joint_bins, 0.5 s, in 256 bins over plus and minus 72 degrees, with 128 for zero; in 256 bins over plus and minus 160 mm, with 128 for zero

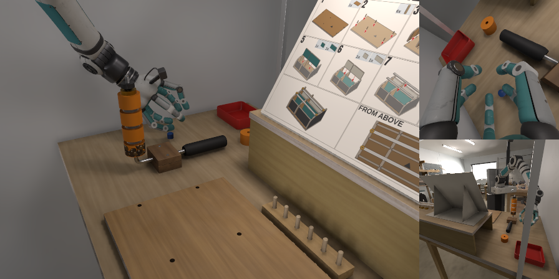R joints -1 55 85 -74 43 -57, 748 -146 69, 34 -65 -68, -31 61 -73, 56, tips 0 -36 147, 34 -11 147, 21 29 146, -21 29 146, -34 -11 146. Torso joints 672. Base. Camera -90 -503 455, 85 26 -45, 29 -96 0

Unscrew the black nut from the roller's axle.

134 124 123 164 121 90 113 128 124 128 132 126 128 130 132 128 126 132 128 124 127 128 128 128 128 128
